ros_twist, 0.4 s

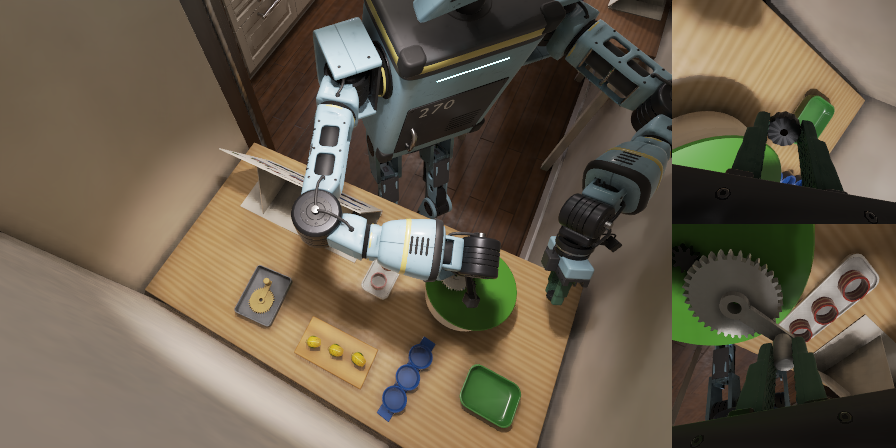R 416 -175 192, -32 -4 -95, 8 -100 1, 16. L 578 27 198, 49 -20 -85, 76 -38 53, 27. Base. Camera 617 -449 1047, -41 8 -91, 34 94 -7

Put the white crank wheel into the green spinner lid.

right_twist: {linear: {x: -0.011, y: 0.006, z: -0.042}, angular: {x: 0.00, y: 0.00, z: 0.00}}
right_gripper: {position: 0.000}
left_twist: {linear: {x: 0.000, y: 0.000, z: 0.000}, angular: {x: 0.00, y: 0.00, z: 0.00}}
left_gripper: {position: 0.000}
cmd_vel: {linear: {x: 0.000, y: 0.000}, angular: {z: 0.000}}
